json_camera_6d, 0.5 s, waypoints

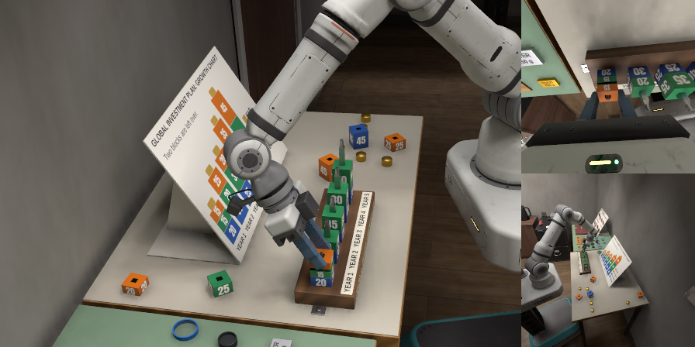R 102 138 1201, 56 76 34, 24 -54 81, 35. Base. Camera 861, -8 -84 -54
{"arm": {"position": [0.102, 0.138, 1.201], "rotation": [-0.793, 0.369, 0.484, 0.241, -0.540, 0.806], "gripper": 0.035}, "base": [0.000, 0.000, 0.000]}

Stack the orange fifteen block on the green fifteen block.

{"arm": {"position": [0.103, 0.141, 1.203], "rotation": [-0.795, 0.366, 0.484, 0.240, -0.544, 0.804], "gripper": 0.046}, "base": [0.000, 0.000, 0.000]}
